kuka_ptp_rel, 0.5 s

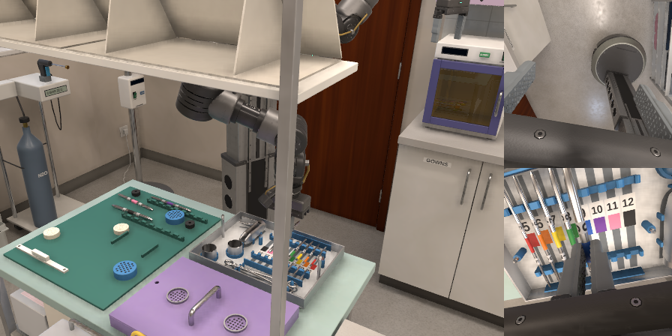R joints 80 39 -103 91 -70 -8 27, 519 -310 81, -1 0 -100, -91 -41 1, 8. L joints -12 140 26 114 -72 46 139, 401 413 509, 0 0 -100, 0 -100 0, 110. Torso joints 927. Base. Camera 1314 -957 760, -75 50 -43, 55 83 1

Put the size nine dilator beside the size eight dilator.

R: PTP_REL {A1 -1.91, A2 -1.17, A3 -0.31, A4 -2.62, A5 1.69, A6 -0.64, A7 -1.48}
R: GRIP(0.0)
L: PTP_REL {A1 -0.17, A2 -0.07, A3 -0.22, A4 -0.31, A5 -0.01, A6 -0.08, A7 -0.38}
